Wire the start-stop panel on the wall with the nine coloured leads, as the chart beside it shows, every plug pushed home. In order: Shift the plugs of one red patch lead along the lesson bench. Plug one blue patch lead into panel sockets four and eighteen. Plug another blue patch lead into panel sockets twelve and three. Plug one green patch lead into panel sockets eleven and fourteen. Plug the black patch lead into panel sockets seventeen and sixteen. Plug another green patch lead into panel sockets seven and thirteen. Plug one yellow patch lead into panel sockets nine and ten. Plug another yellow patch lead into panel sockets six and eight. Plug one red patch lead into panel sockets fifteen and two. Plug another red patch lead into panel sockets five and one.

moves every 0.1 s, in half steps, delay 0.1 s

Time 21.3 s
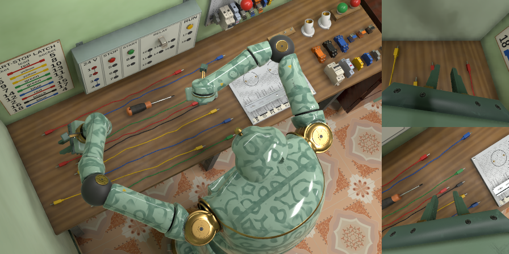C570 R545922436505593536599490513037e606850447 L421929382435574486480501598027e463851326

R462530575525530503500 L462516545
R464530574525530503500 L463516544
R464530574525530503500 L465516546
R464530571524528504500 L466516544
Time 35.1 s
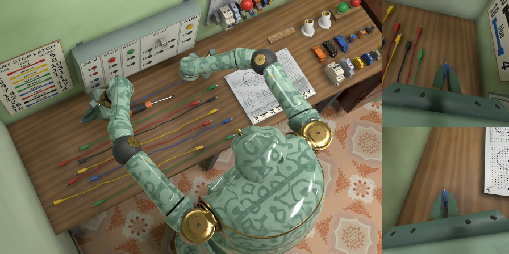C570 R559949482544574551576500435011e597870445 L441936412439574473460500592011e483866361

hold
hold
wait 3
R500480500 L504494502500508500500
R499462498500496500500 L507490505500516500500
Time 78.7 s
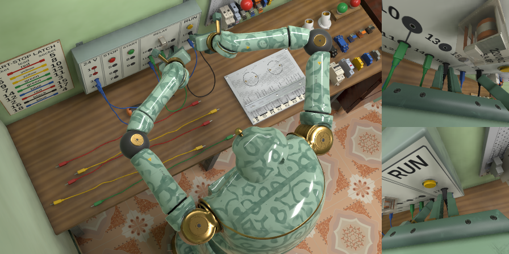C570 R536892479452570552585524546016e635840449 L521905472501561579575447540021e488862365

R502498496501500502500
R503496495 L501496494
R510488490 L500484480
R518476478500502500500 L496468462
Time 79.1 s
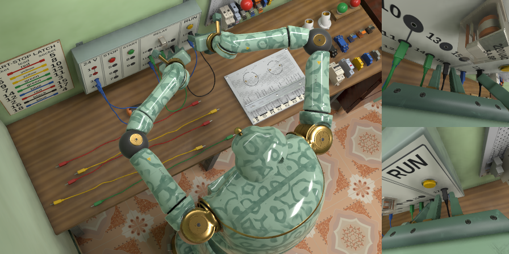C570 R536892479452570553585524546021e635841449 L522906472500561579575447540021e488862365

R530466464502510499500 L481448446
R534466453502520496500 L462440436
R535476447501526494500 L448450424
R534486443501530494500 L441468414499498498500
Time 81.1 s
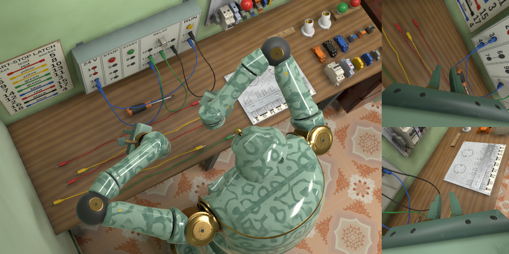C570 R564908430525570567591507458021e595831433 L478908387450577539526470592021e461846311

R523544449501530494500 L463538407485464504500
R522544450501530494500 L464538406485464504500
R520544448501530494500 L464540406484464502500
R520544448501530494500e470568501 L464540409484464502500
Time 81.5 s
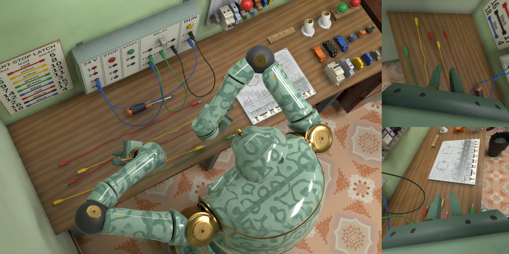C570 R569917419542568560580504440021e585841431 L471916368441579517502481598021e461848305

R520544451501530494500e476570501 L465542410485464504500
R520546451499530496500 L465546410484462505500
R519548452499530496500 L465550416484464505500
R516546459501528494500 L468552426485466504500
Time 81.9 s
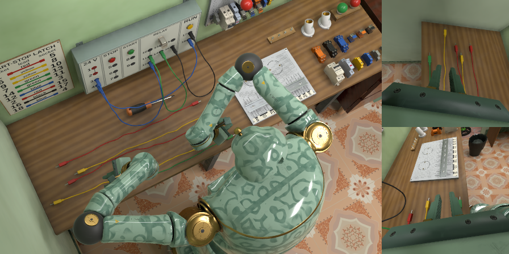C570 R574928407559565548562502422021e579855431 L462926347438578490474492596021e460852299

R512538470501522494500 L475550449488472501500
R508530478500516497500 L483542472491478502500
R506518488 L493526488494488502500
R503508495 L499510496
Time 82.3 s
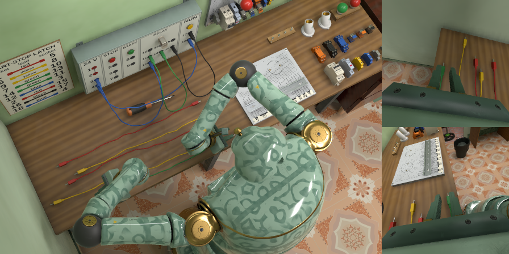C570 R576936400568563538548500412021e577866431 L457936336440575471455499589021e459857299

L502502499500498500500
R500500500500502500500
hold
R500498500 L500498500
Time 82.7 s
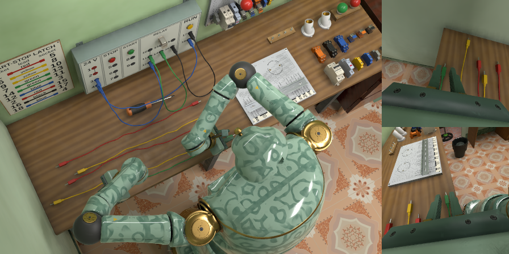C570 R577937400568563537548500412021e577868431 L456938335441574468453500588021e459858300

hold
hold
R504516502 L500516500
R507530505 L500530500500498500500
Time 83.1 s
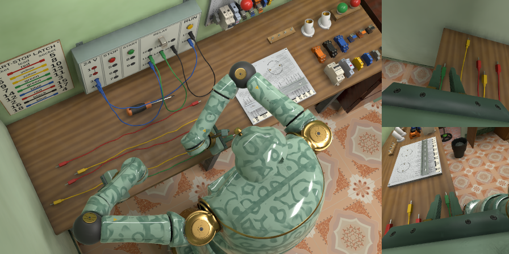C570 R577937400569563536547500412021e578867431 L456938335441574468453500588021e459858300

R508538507 L497538500500496500500
R507536505 L497534500
R504532502 L500530500e498512514
R502526499 L503526500e500508516
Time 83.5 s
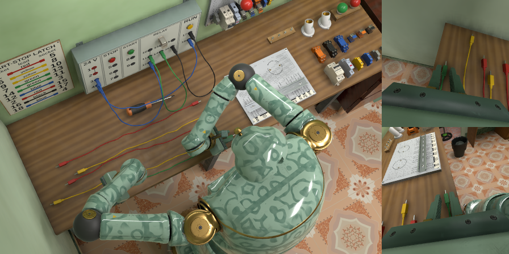C570 R578944401569563536547500412021e578872431 L456945335442574467451500587021e458862303

R500516500 L502516499e500504510
hold
hold
R500498500500502500479 L500498500500500500479
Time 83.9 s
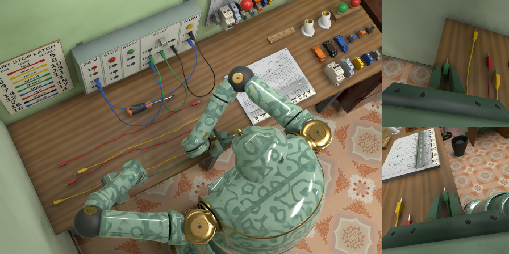C570 R578948401569563536547500412021e578875430 L456949335442574467451500587021e458863305

hold
hold
hold
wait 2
R500478500500498500500 L501474502500502500500
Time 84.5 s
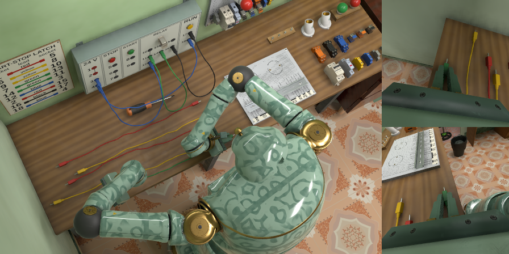C570 R578948401569563536546500411011e578875430 L456949335442574467451500587011e458863305

R498458504500496500500 L499452508500506500500
R487444515500486500500 L496442531500516500500
R475442530500474500500e492436493 L491446553500530500500
R467442542500466500500 L492448570501538502500
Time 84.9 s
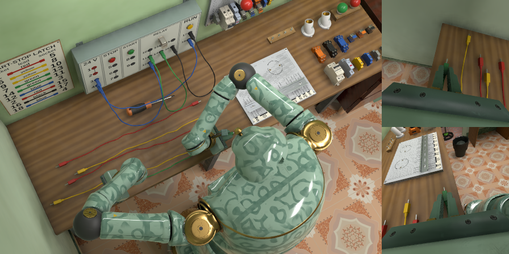C570 R577941402567563539550500413011e578868431 L456941338440574470456500590011e459858303

R465448546500466500500 L496452572501538502500
R463450547502466499500 L501450573501538502500
R460452546502466499500 L503450572500538500500
R459452548501464502500 L507450573500538500500
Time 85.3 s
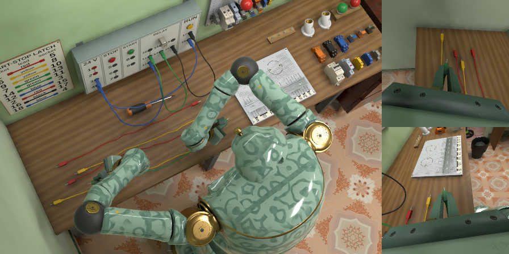C570 R569930412556563554569500428011e577854428 L454931353434574488482500598011e460851307

R460452549501464502500 L511450573501538502500
R460454549500466500500 L516452572501538502500
R459456548500466500500e520454497 L518452572500540500500
R455456546500464500500e523460500 L521452572500540500500
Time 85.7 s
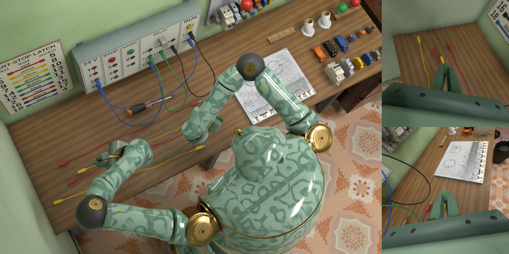C570 R561920422541563567585500448011e579841425 L456921368433574507509500600011e462845309

R455456546500464500500 L524454573501538502500
R452458545501466502500 L527458573501538502500
R452458545501464502500 L530460573500538500500
R449460542503464500500 L532464574500540500500
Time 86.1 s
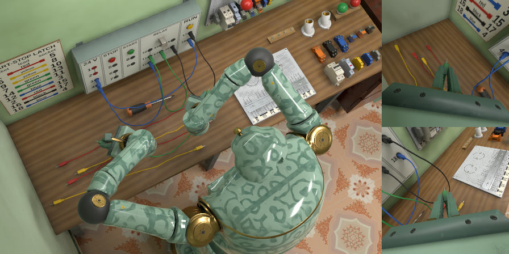C570 R551912431523563575596500471011e584832425 L461911383437573525536500593011e463841312

R447462542502464499500 L534468575502540499500
R447464542500466500500 L534476575503538500500
R444466542500466500500 L535484577501538502500
R444466542501464502500 L539494579500540500500
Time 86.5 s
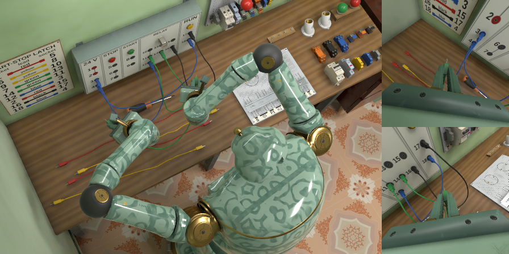C570 R539904440503562578600500496011e589827426 L467905399446573541561500579011e465839317

R445468540501464502500 L536502578500538500500
R444468539500466500500e531504527 L531516578502538499500
R442470540500466500500 L526528581503538500500
R445474540501466502500 L513542584503528500500
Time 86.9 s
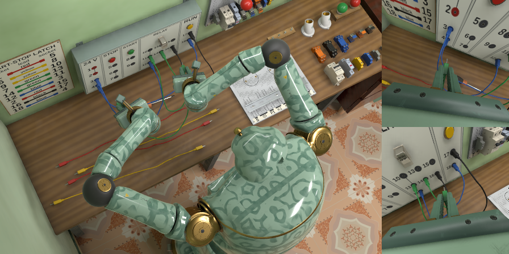C570 R527897449483562577598500521011e595826430 L475905416459573554580500560011e466841325

R448478538501466502500 L503552584500516500500
R458484533500472500500 L494548571
R469490525500480500500 L490536551
R483494511500488500500 L491518527
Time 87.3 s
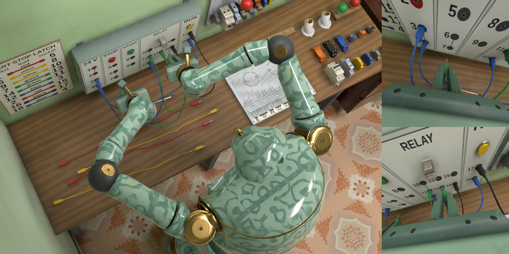C570 R516892457466561571590499543011e600829435 L476915433467573560588500548011e468849337

R494496502 L495506509
R500498500
hold
hold
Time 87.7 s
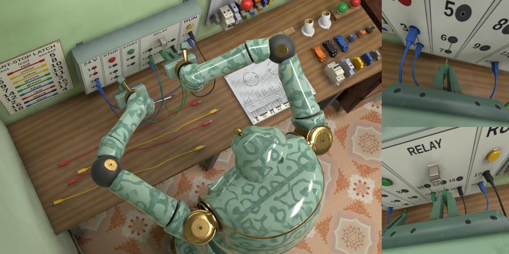C570 R514891459463561569588499548011e600830436 L475917437467573560588500548011e469852340

hold
hold
hold
hold
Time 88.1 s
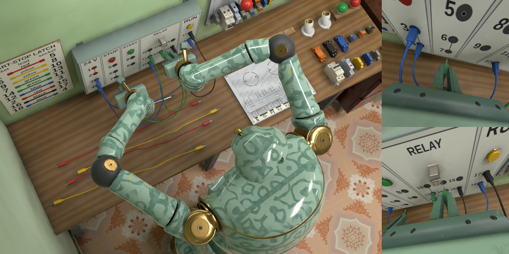C570 R514892459463561569588499548011e600830436 L475917437467573560588500548011e469852340

R498500501 L498500507
R498500504 L494502515
R497502505 L492502519
R497500505 L492500519
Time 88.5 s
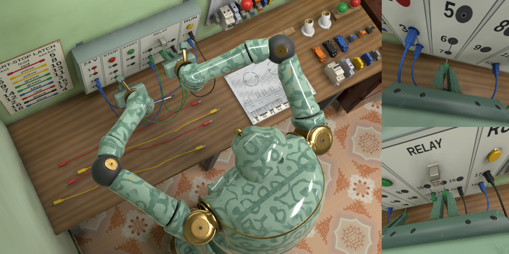C570 R513892459463561569588499548011e600830436 L474918438467573560588500548011e470852341

R495498509 L491498517
R494498512 L491498515
R494500515 L491498515
R493500513 L492500516
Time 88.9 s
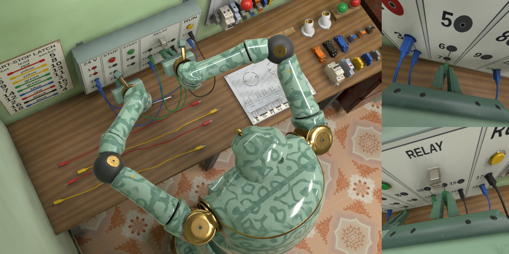C570 R512892461463562569588499548011e600831436 L472918442467573560588500548011e471853344

R495500509
hold
hold
R496500511501500502500 L494502512503502500500
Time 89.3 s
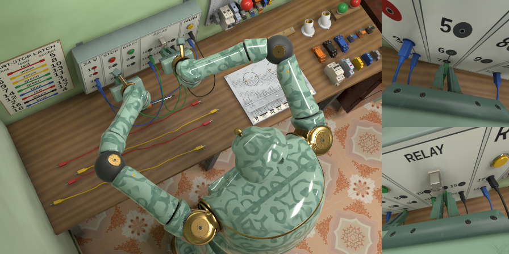C570 R511892463463562569588499548011e599832437 L471917443467573560588500548011e471854345

R490500520502500503500 L489502521
R488502527 L484502528504500502500
R488502530504500502500 L482502529
R489502529 L484502528505500503500
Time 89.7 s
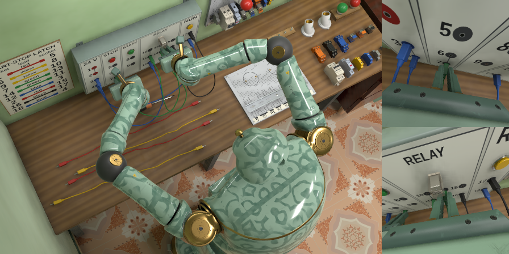C570 R511892464463562569588500548011e599833437 L470917445468573560588500548011e472854346

hold
R490502526
hold
hold
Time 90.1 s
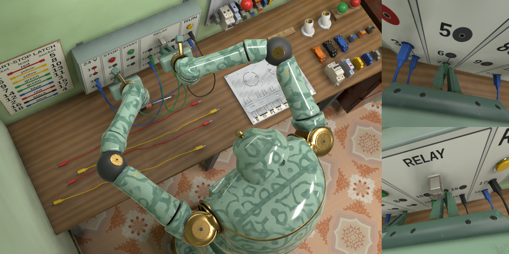C570 R510892465462561570588500548011e598834437 L470917445468574559588500548011e472855346

R495502514 L488502517
R501504502502500503510 L497502502507500505510
R504504499 L499502498505500503500
hold
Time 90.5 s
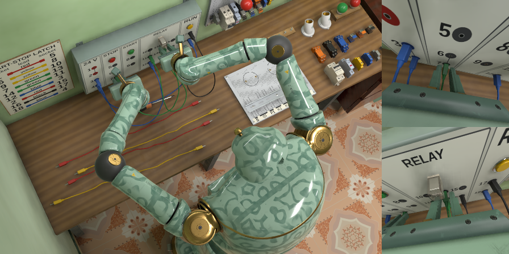C570 R510893466462561570588500548021e599833437 L470918445467573560588500547021e472854345

hold
L502496496
R505492491 L506488488
R511484479 L513472474
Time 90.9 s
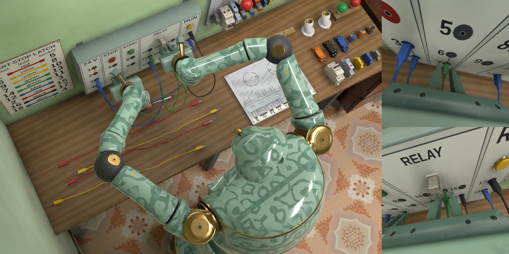C570 R511892465462560570588500548021e599833437 L470918445467572561588500548021e471854345

R526472465500506500500 L517452451
R538470455498516501500 L518440430
R547476453497524500500 L510440419500490500500
R554486455496528501500 L499444412499478498500
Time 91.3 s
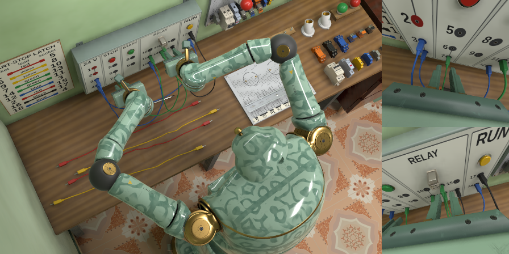C570 R517888458466560572591501542021e601828435 L473908433466571561588500548021e468848337

R558496457496530501500 L490458416499470498500
R559504456494530499500 L487468421499466498500
R557512453494530499500 L482482425499462498500
R553518454496530501505 L478492426499460498500
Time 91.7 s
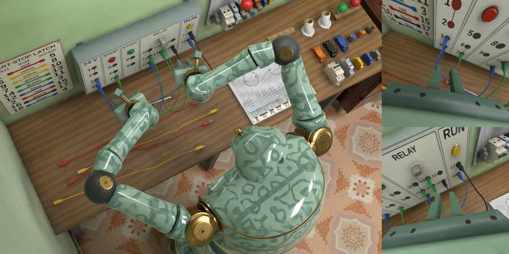C570 R528887449481563576597502522021e601822430 L471899416455572553575499566021e467839326

R550528453496532501500 L474502429499460498500
R548532455494532499506e475508491 L472510428499462498500
R545538454494530499500 L470520432497462500500
R541540455494530499500 L469528435497462500500
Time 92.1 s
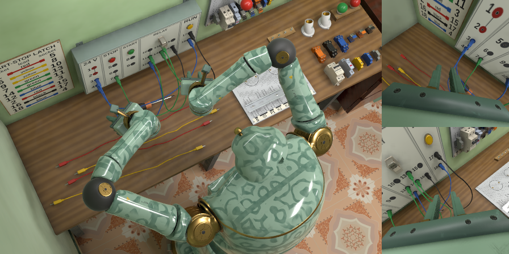C570 R539893440498565576600503500027e597821427 L466901402443573539555499584021e466837320

R538544458496530501500 L469532438500462500500
R536546459496530501500 L466534440500462500500
R535550460494530499500 L468540443499462498500
R532554462494528499500 L468542446499462498500
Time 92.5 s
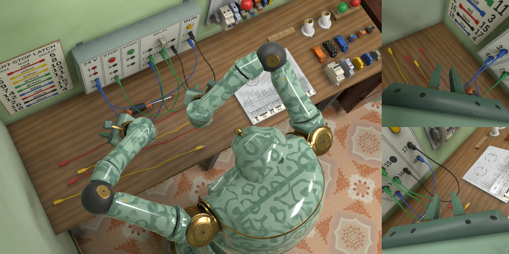C570 R547903431513568572598504479027e591825426 L459908389435573522530499595021e465838318

R530556467496528501500 L468544449499462498500
R529558469496530501500 L466544450500462500500
R529560475496530501500 L466548453500462500500
R528562478496530501500 L467548455499462498500
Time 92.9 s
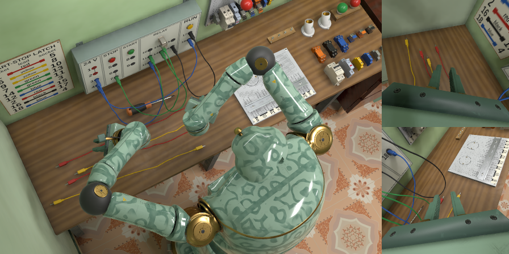C570 R552913425526570567592503461027e585833427 L453916380432573505507499600021e464842318

R527562486496528501500e489564521 L468548456499464498500
R528564496494528502500e499566528 L467550458499462498500
R526560507494528502500 L469550463500464500500
R522554518496528501500 L471550467500464500500
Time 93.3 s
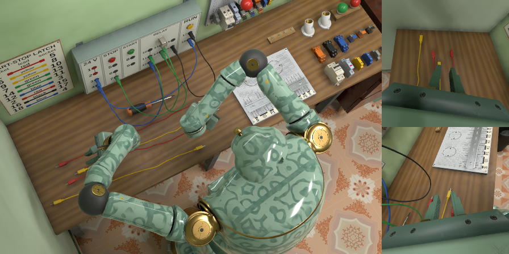C570 R558927422539572557582502442027e582846431 L446927370434574486479500598021e462849319

R520544522496522501500 L477546470500470500500
R513534523497516500500 L482538481500476500500
R508522517497510500500 L490524490500486500500
L496512495500494500500
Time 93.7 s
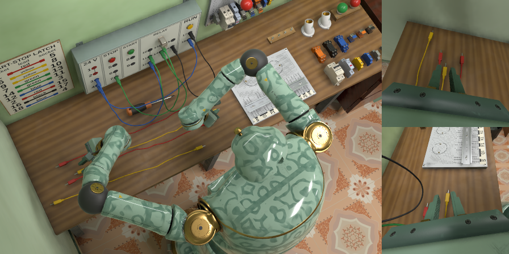C570 R562937427548574547570500429027e585854436 L440937364440574471456500590021e461855321

R503502500
R502498499501500502500
hold
hold
R502516503500498500500 L500514503500498500500
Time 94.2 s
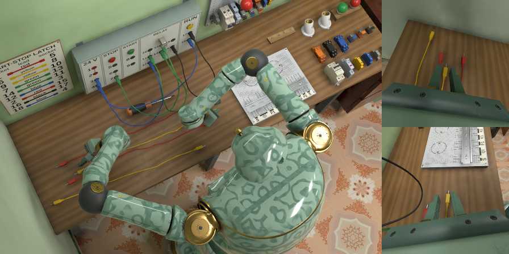C570 R562938427548574546569500428027e585856436 L440938364440574470455500590021e461857322

R507530505500496500500 L497530505
R507538505500494500500 L497538505500498500500
R505536503 L498534504
R504532502500498500500 L498530501
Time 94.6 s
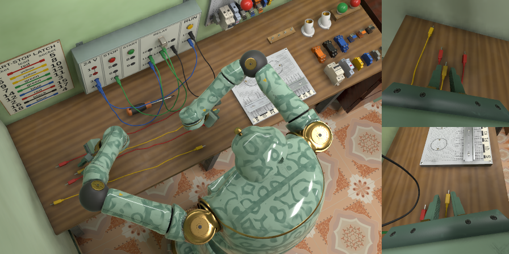C570 R563943428547574547571500429027e585859437 L439943365440574469454500589021e461860324

R503526500 L500526500
R500516500 L500516500
hold
L502500499
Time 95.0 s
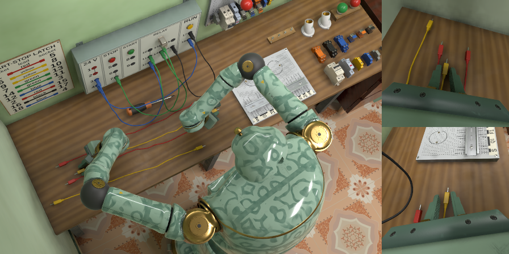C570 R563948429547574548571500430027e584863437 L439948365440574469454500589021e461864326

R500498500500500500473 L502500499500500500479
hold
hold
hold
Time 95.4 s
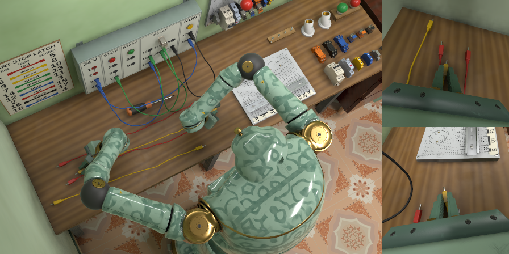C570 R563948429547574548572500430011e584863437 L439948365440574469454500589011e461863326

hold
R502500499
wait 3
R502482496 L505478493
R505464491 L509454485502502499500
R513450475500498500500 L521436476506508498500
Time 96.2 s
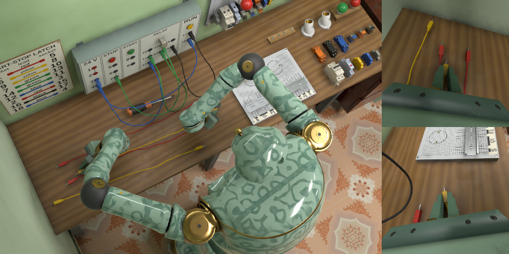C570 R563947429547574548572500430011e584862437 L439947365440574469454500589011e461862325

R513444462500494500500 L534430476508516497500
R498436468501486502500e501454492 L539432498512524496500
R479432483501478502500e500446487 L539438523515530496500
R468432498501472502500e498442481 L539444540516534495500
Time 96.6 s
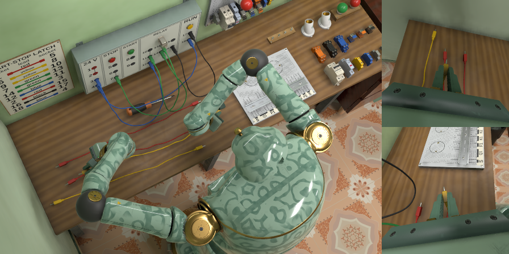C570 R564936423543575550575501434011e585854436 L445933362439577481464495593011e460853314

R460434504501470502500e500442480 L540446548516534495500
R456432509501470502500 L541450552518534496500
R456434512501470502500 L540454555518534496500
R454436516500470503500 L541458559518534496500
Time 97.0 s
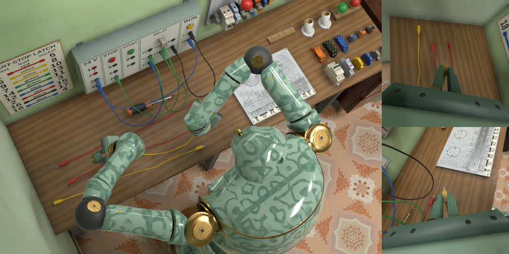C570 R557922423531575559587502451011e585841432 L454922371440580505487485598011e461848308

R454440519500470503500 L542460563518534494500
R452440523501470504500 L542466569518536494500
R452442523502470503500 L539470569518536494500
R449442522502470503500 L540474570519536495500
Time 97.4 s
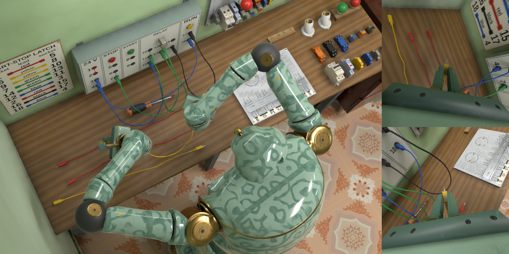C570 R548911426518575563595503469011e589831429 L461915383446580526508474596011e461847307

R449446522501470502500 L540478573519534495500
R446448525500470503500 L539480576518534496500
R443450527501470504500 L539482576516534495500
R440456527501470504500 L538486574518534494500
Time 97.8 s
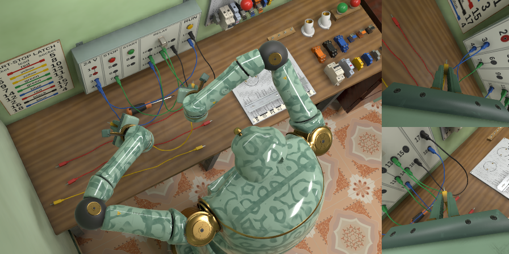C570 R536898432501575566600505493011e593825428 L470909400459576551533460586011e461849310

R438462528502468503500 L536488576519536495500
R436470532502468503500e505510513 L535490577519536495500
R436480535501470504500e502520519 L535490577518536494500
R435492541500470503500 L536492578518536494500
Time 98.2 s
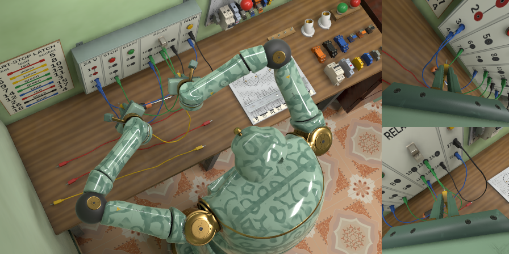C570 R524890437486574566599507512011e595825429 L477907414474571566549451572011e460853314

R439504545501470504500 L534494575519534495500
R446512548501470504500 L535494580519534495500
R455518546502472503500 L534494582516532495500
R466516537501478502500 L528498577512522496500
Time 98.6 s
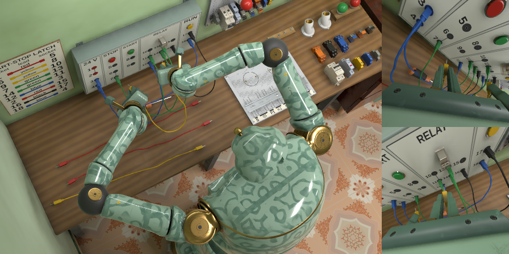C570 R509889447469573561593510536011e595831433 L485905432498561579564440548011e461857322

R477514529500484503500 L518502562508512497500
R487506515500490503500 L508502537
L504502515
R499498498
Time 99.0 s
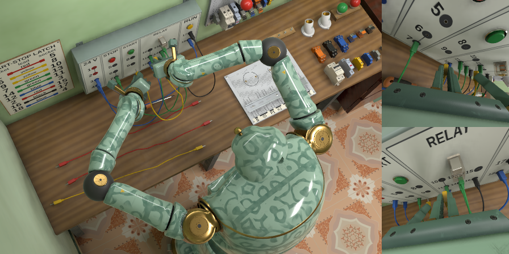C570 R504892453461573557588510547011e595836436 L489905445509556582567436537011e464859332

hold
hold
hold
R502500499
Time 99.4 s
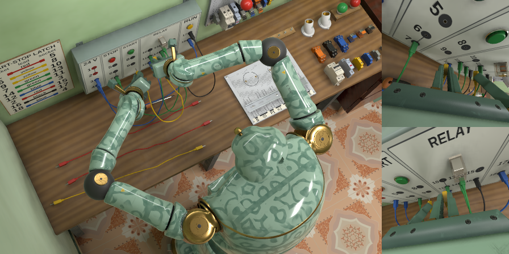C570 R503892453460573556587511548011e595836436 L489905445509556582567436537011e464859332

hold
hold
hold
R497498510 L495498509
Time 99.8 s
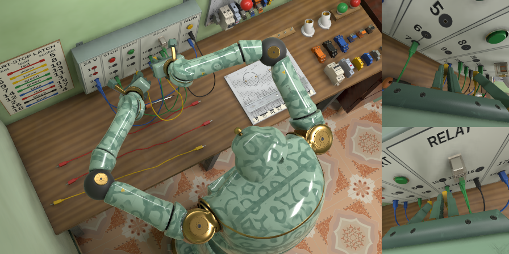C570 R503892453460573556587511547011e595836436 L489905445508556582567436537011e464859332

R494498518 L488498520
R492500519 L487498523
R492500516 L491498517
R493498513 L493498513
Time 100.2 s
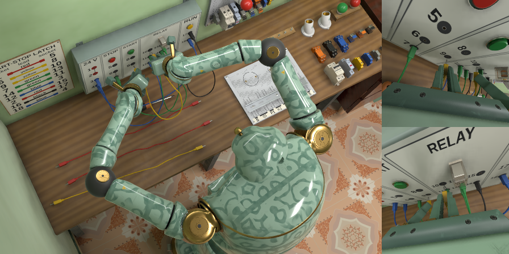C570 R502892456461573556587511547011e594837437 L487905449509556582567436537011e465859335

R493498513 L493498513e507492512
L495498509
L497498505501500502500
hold
